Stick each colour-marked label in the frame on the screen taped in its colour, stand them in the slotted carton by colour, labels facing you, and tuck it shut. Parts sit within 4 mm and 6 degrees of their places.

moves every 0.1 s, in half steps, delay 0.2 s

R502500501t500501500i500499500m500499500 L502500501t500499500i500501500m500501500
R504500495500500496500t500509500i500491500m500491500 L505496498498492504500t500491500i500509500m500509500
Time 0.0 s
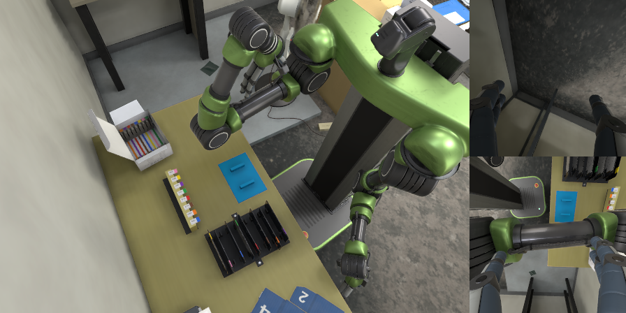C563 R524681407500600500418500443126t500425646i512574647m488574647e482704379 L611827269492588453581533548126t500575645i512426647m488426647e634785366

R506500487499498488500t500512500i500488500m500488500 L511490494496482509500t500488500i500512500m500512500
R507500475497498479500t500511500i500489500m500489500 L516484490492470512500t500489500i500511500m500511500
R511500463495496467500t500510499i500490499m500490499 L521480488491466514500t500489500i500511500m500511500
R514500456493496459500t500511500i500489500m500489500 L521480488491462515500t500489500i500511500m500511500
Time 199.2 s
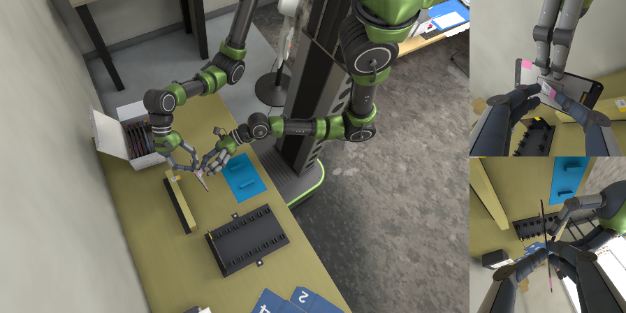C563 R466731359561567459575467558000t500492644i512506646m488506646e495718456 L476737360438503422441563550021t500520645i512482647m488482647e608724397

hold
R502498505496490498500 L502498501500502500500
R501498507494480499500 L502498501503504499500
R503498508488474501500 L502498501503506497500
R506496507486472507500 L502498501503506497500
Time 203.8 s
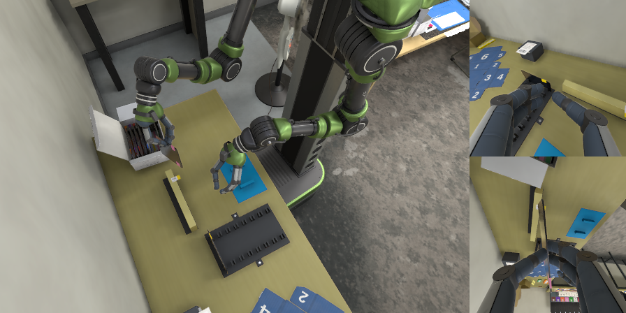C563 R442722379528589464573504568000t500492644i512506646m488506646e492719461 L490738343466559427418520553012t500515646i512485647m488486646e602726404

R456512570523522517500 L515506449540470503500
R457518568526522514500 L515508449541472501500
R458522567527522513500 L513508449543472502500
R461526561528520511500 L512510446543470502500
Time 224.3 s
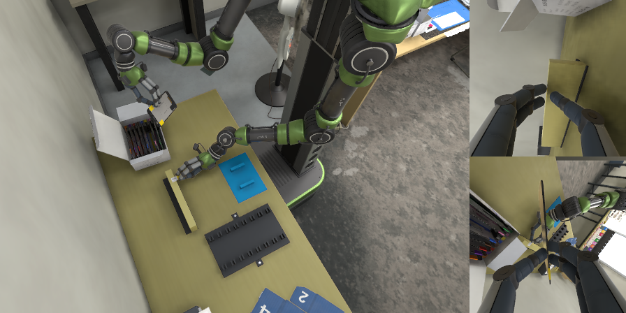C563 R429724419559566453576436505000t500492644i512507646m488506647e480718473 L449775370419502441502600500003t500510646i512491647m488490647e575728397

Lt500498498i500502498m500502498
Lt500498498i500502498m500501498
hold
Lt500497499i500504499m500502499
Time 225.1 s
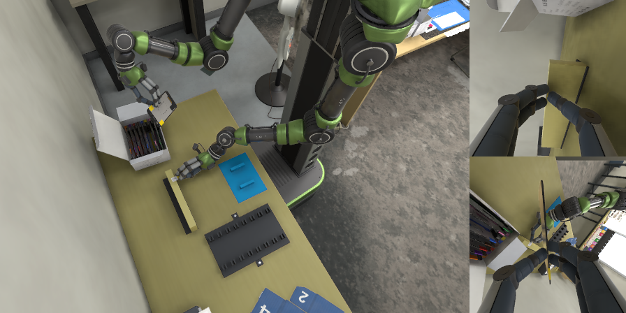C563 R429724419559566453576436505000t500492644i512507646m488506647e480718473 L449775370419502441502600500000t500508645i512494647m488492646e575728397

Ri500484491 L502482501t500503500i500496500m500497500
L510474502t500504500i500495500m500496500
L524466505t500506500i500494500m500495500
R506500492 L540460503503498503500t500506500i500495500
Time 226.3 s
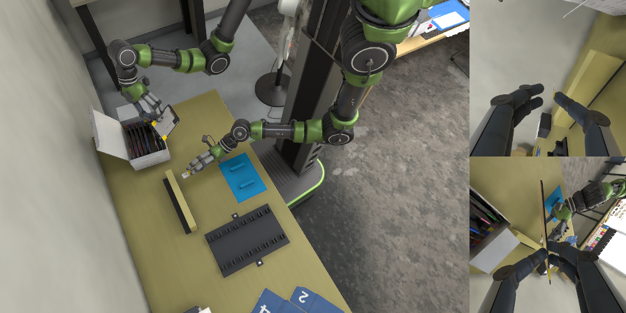C563 R434727400559566454576436505000t500492644i512506645m488506646e481717466 L463757368426496433480597516015t500518645i512486647m488486646e593728396

R530528397 L546444486524484533500t500498500
R529530399497502501500 L544444485526484534500
R527534398 L544444485526484534500t500498500
R527536400 L544444485525484536500
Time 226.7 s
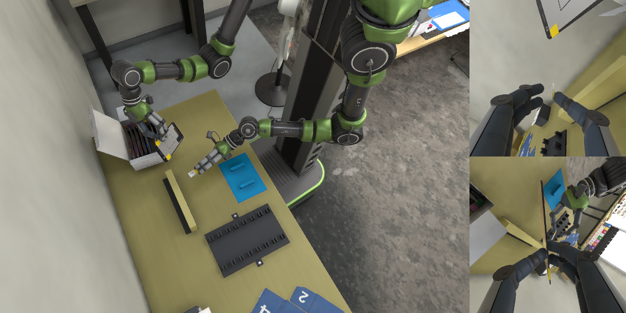C563 R438731383559566454576436505000t500492644i512506645m488506646e482715459 L471748365433492426460588526013t500516645i512486647m488486646e600726395

R528538403500502500500 L544444485523484535500
R530536408 L539448487522484532500
R533532419 L532456488521486530500
R538518432 L520468490518488524500t500505500i500496499m500495500
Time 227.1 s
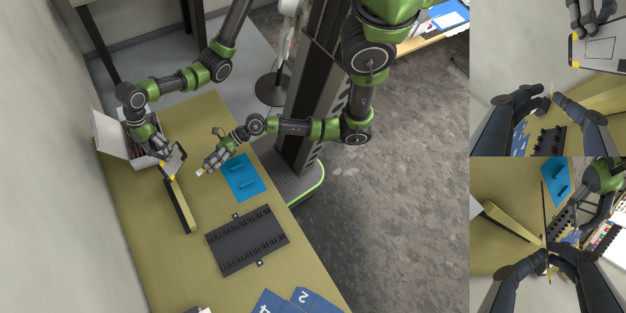C563 R442738367559566453576435505000t500492644i512506645m488506646e483712452 L478740363442491419442574534012t500515645i512486647m488486646e606725394

R545504450 L507482494513490519500i500496499
R550488468 L493494497508494512500t500506500i500496500
R557474482 L478508501
R556468493497500501500 L475512502
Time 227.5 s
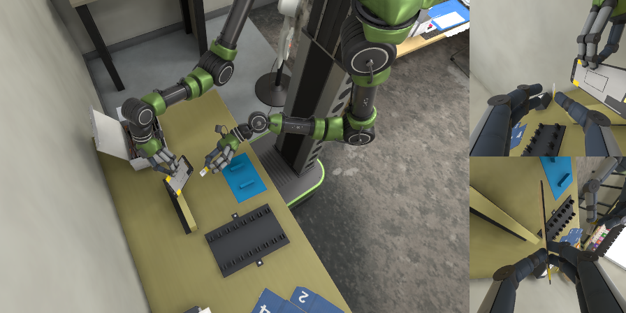C563 R449740357558566453576436505000t500492644i512506645m488506646e485711448 L480736361448492415432564536020t500520645i512482646m488482646e607725394

R549468499497496503500
R540472499494492504500 L493504501503502499500
R535474496490484507500 L500500500503504499500
R530476496484476510500 L502500501503506497500t500499500
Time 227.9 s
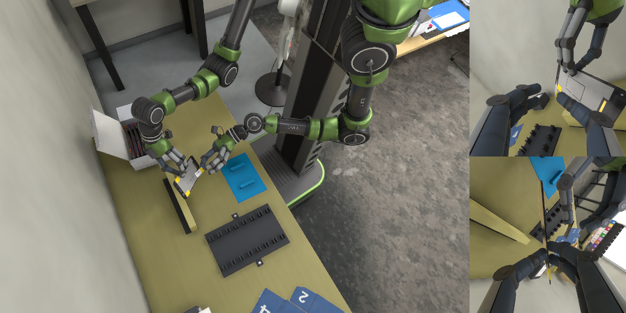C563 R457735356558566453577437507000t500492644i512506645m488506646e489713449 L476738361448492415431563536023t500522645i512481647m488481646e604726395

R530478496481472513500 L503498499504508495500
R528478497477468516500 L500498500506508496500t500498500
R527480499477464516500 L500496500506510496500
R524482500476462518500 L500498500506510496500
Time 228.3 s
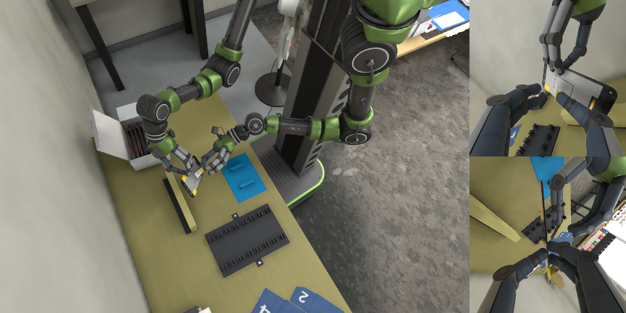C563 R462732355560566455579443523000t500492644i512506645m488506646e491714450 L476738361445496417434563541022t500521645i512481647m488481646e605725395

R523486502475462517500 L501498498507510494500
R521488503475464517500 L503498499507510494500
R518490504477466516500 L503498499506510496500
R512490503483474514500 L502498501503508497500
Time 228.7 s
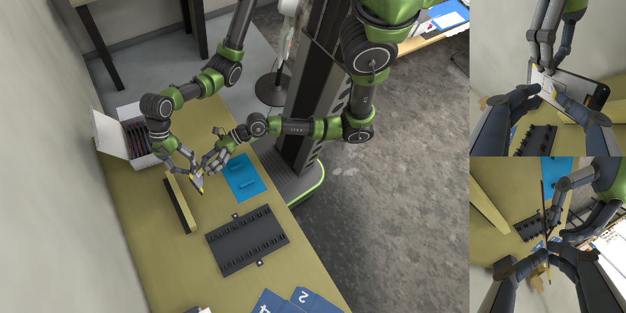C563 R466729355563566459576456547000t500492644i512506645m488506646e492716451 L476738360440500420438563546021t500520645i512481647m488481646e607725397

hold
R503496503494492504500 Lt500499501
hold
hold
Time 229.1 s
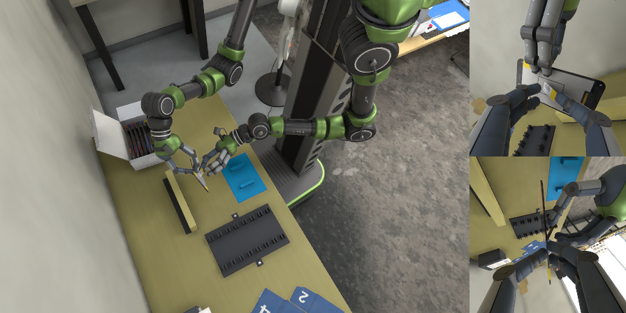C563 R467728356564567462573464559000t500492644i512506645m488506646e493716452 L476738360438502422440563550021t500520646i512481647m488481646e608724397

hold
L501498503
Lt500501499
L500498504
R501498503
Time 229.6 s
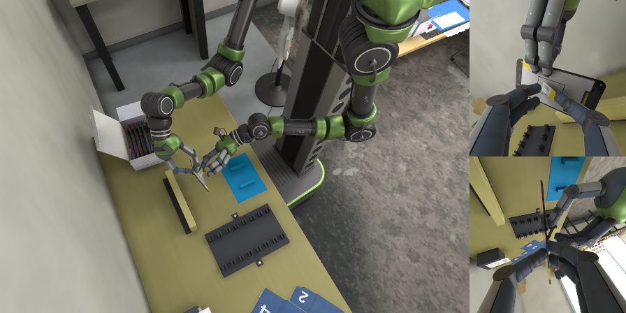C563 R467728356564567462572465559000t500492644i512506645m488506646e493716452 L476738360438502422440563550020t500519646i512481647m488481646e608724397

hold
hold
R506498507494494504500 L501498503501502498500
R509498509490486507500 L501498503503504499500
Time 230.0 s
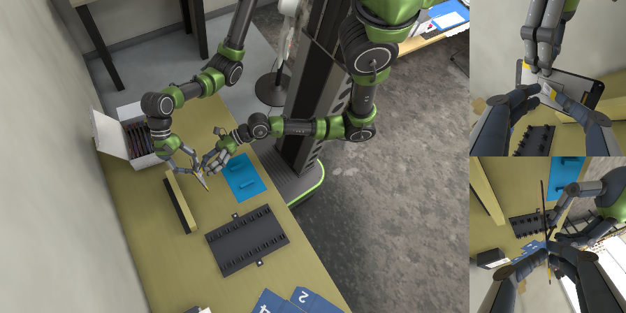C563 R467728356564567462572465559000t500492644i512506645m488506646e493716452 L476738360438502422440563550021t500520645i512481647m488481646e608724397

R513496510485480508500 L502498501503504497500
R513494510484476510500 L502496501503506497500
R513494510482474511500 L500496500503506497500
R514494509483476512500 L500498500503506497500
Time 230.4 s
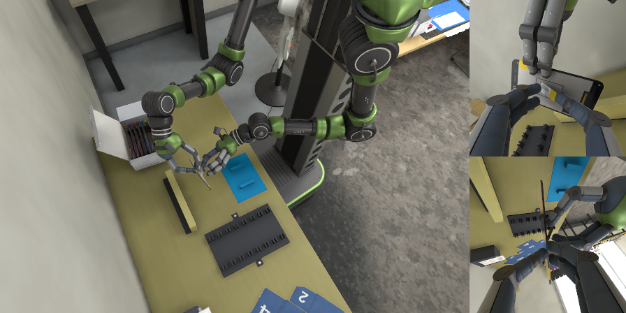C563 R468728357565567463569470566000t500492644i512506645m488506646e493717453 L476738360436504423442563552021t500520645i512481647m488481646e608724398

R512494508484478510500 L500498500503506497500
R510496507488482508500
R506496505493486506500 L502498501503504499500
R505498504 Lt500503500i500497500m500498500
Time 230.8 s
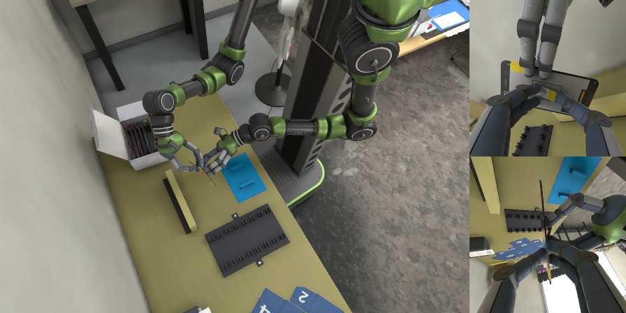C563 R470727358565568466560482578000t500492644i512506645m488506646e494718455 L476737360433507426445563555021t500520645i512481647m488481646e609724399

R504496502497496501500
Lt500503500
R504496502 Lt500501500i500497500
R504496502
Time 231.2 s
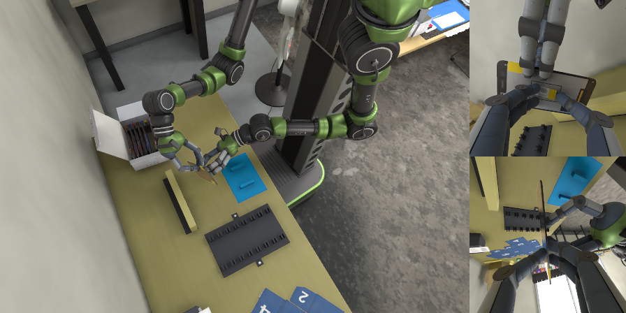C563 R471727358565568467557484580000t500492644i512506645m488505646e494718454 L476737360433508426446563556025t500522645i512480646m488480646e609724399

Li500498501
Li500498501
hold
hold
R504490502500496500500
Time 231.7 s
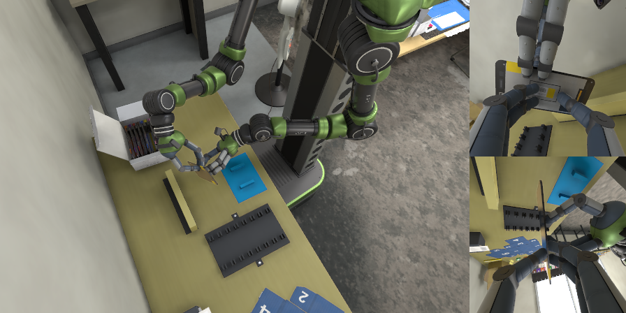C563 R471727358566568466557485581000t500492644i512506645m488505646e494718455 L476737360433508426446563556027t500523645i512479646m488479646e609724399

R504480502499492502500 Li500499501
R504474500 L500500500501500498500
R502476496 L502500501
R492484485 L507498508
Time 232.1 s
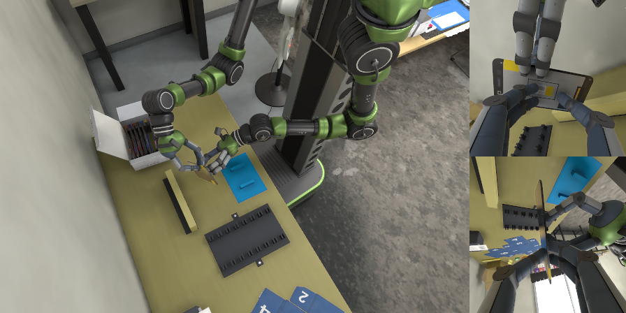C563 R471725358566568468555485582000t500492644i512506645m488506646e493717453 L476737360433508426446563556027t500523645i512478647m488479646e609724399

R481492474 L511498514i500501500
R482496476t500516492m500482490 L511498514
hold
L505498504
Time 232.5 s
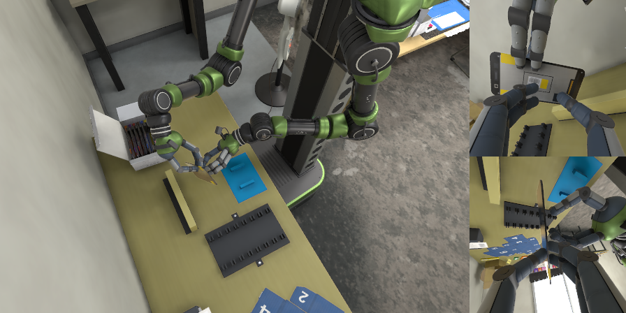C563 R469723355566568469554485583000t500492644i512506645m488506646e491715450 L477737362433509427446563556027t500523645i512478647m488479646e610724399

hold
hold
hold
R482500496
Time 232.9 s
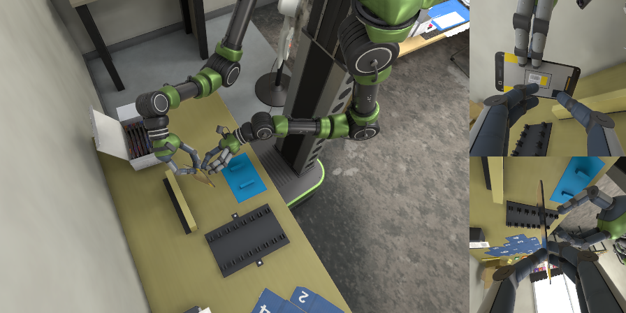C563 R469723354566568469554485583000t500492644i512506645m488505646e490714450 L477737362433509426446563556027t500523645i512478647m488479646e611724398

R461500493
R446494508505502504500
R438490529512506508500
R439484551518510513500
R441482565521512516500
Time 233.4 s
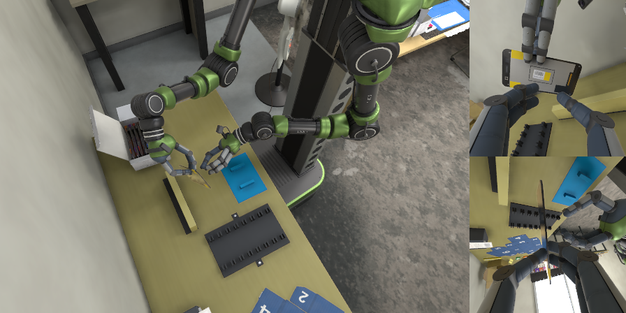C563 R462723354565569469555485582000t500492644i512506645m488505646e486712448 L477737362433509427446563556027t500523645i512478647m488479646e611724398

R444482573522514519500
R445484576524514520500 L500498504502502501500t500504500i500496499m500495500
R444490578526514519500 L490502511516502499500
R444496578526514519500 L480506519531504499500
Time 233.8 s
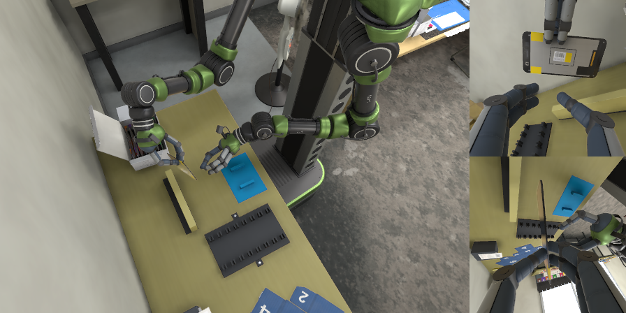C563 R452720364557578473562481576000t500492644i512506645m488505646e484711450 L477737362433509427446563556027t500523645i512478647m488479646e611723399

R442502577528514520500 L470510526543504498500t500507500i500493500m500492500
R443506575527514522500 L466512531550504497500t500504500i500496500m500495500
R443512575527516522500 L461514532552504498500t500510500i500490500m500490500
R444518573527516522500 L457518535552506498500t500504500i500496500m500496500
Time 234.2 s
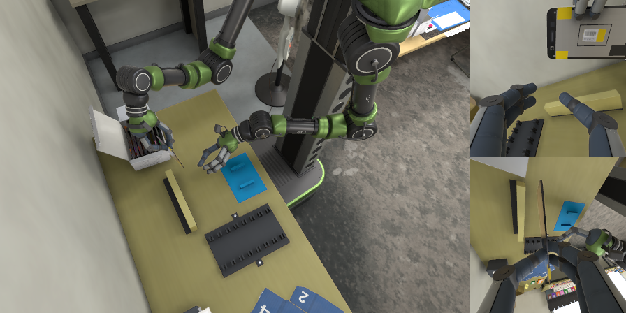C563 R443720376546587481570477568000t500492644i512506645m488505646e482711451 L474739365432521430448553567039t500529645i512472646m488472647e607725399

R445524571529516522500 L453522535550506497500t500511500i500489500m500490500
R446530570529516522500 L450524536551506495500t500504500i500496500m500496500
R446536568529516522500 L446526535553506496500t500511500i500489500m500489500
R448542564529516522500 L444528536553506496500t500503500i500496500m500496500
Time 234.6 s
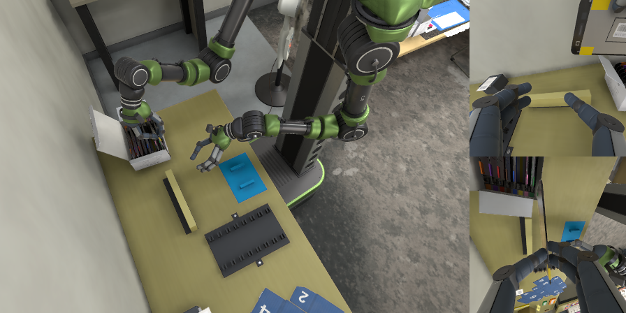C563 R433724388534594492579477557000t500492644i512506645m488505646e482712453 L467743370430541441451532581056t500538646i512464646m488464647e598727399

R449548562529516522500 L438532538552506498500t500510500i500489500m500489500
R451552559527516522500 L436534539550506497500t500503500i500496500m500496500
R454558556527514522500 L437534535547504498500t500511500i500489500m500489500
R457560550526514521500 L444530531541504497500t500510500i500490500m500490500
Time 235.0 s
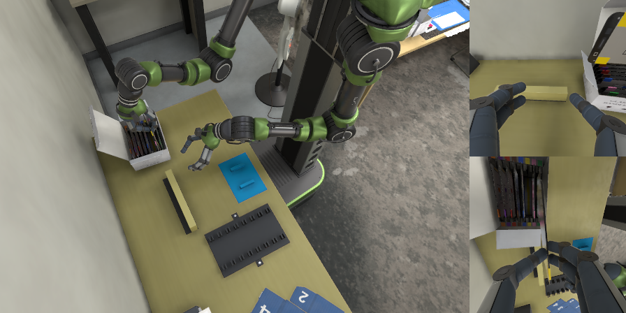C563 R424731399522597504586478546000t500492644i512506645m488505646e483714456 L457748376430558458454508588073t500545646i512455646m488455647e587728398

R465554543523512517500 L461522522529502498500
R473544534517510515500 L480512515
R484528521511506510500
hold
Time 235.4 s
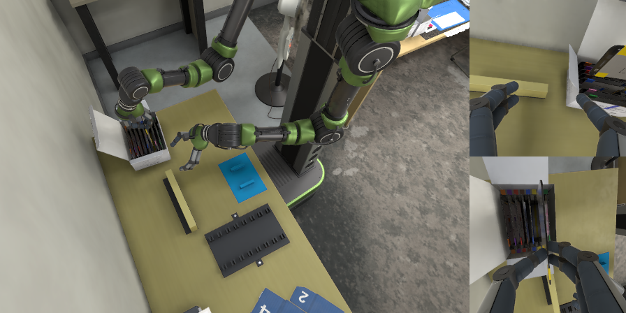C563 R417740406514598515591481537000t500492644i512506645m488505646e485715457 L449753381430566472455491589092t500555646i512446647m488446647e580728397

L502500501
hold
hold
hold
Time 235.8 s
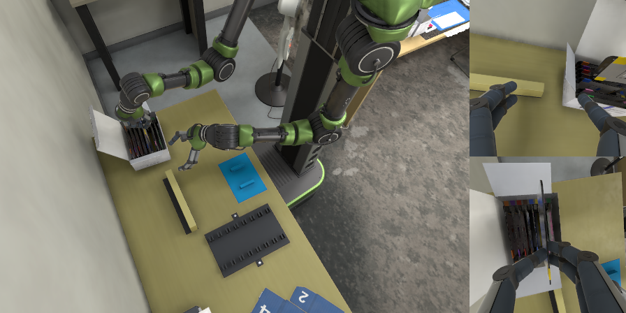C563 R415743409510598520593483534000t500492644i512506645m488505646e486716458 L448754382430567474455488589094t500556646i512445647m488445647e579728396

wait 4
R502514501502500501500
R504532502503502499500
R504558502
R504572500503502497500
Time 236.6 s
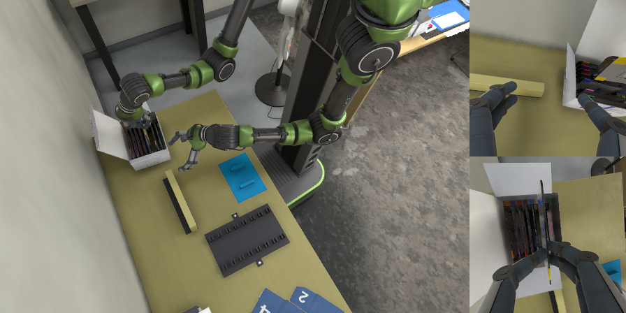C563 R414744409510597520593483534000t500492644i512506645m488505646e486716458 L448754382430567474455488589094t500556646i512445647m488445647e579728396

R505572498
R505560494
R505548494
R503542497494500499500
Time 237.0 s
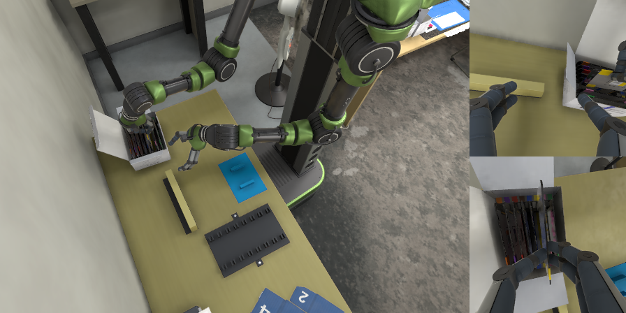C563 R415755408512597522593481532000t500492644i512506645m488505646e487717459 L448754382430567474455488589094t500556646i512445647m488445647e579728396

R498540508480500495500
R496540518471500491500
R496528518476500491500 L502498501
hold
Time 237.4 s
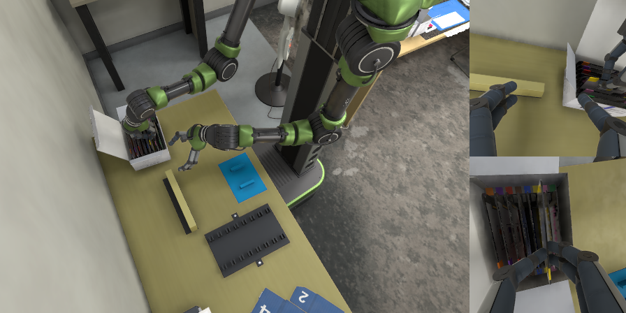C563 R415763408513598517592482534000t500492644i512506645m488505646e489718462 L448754382430567474455488589094t500556646i512445647m488445647e579728396

R499504506492500498500
hold
hold
hold
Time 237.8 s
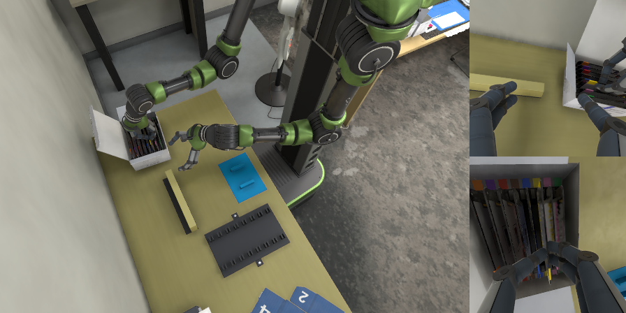C563 R414766410517598508592482535000t500492644i512506645m488505646e489719464 L448754382430567474455488589094t500556646i512445647m488445647e579728396

R502496501t500508497i500491496m500490496 L493500506
R502494501t500501500i500499500m500499500 L482500511
Rt500499500i500502500m500502500 L474500514
R502488501t500498500i500503500m500503500 L470498517
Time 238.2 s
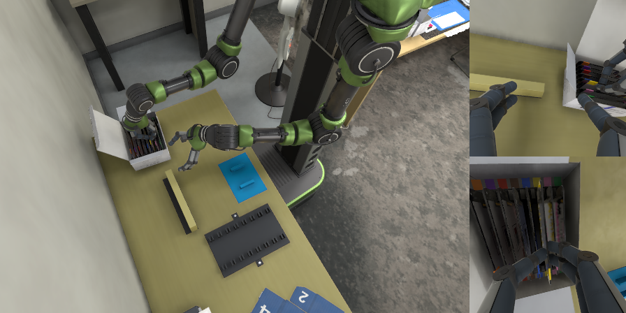C563 R415766410516598507592482535000t500492644i512506646m488506647e489720465 L447754382430567474455488589094t500556646i512445647m488445647e578728396

R498468504500502500500 L472502518
R493444515496504498500t500502500i500498500m500496499 L472502518
R475434544488510497500t500510496i500492497m500489496 L473504516500502500500
R457436575478518494500t500518491i500486494m500484493 L473506516
